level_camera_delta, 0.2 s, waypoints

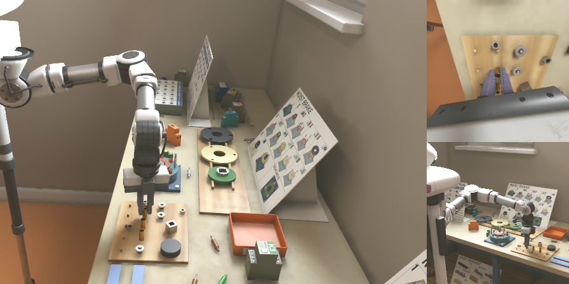R -113 648 842, 0 100 0, 96 0 29, 12. Base. Camera 684, 5 45 89, 99 -11 0

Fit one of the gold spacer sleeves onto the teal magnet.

R500486500500500500498 B500500500
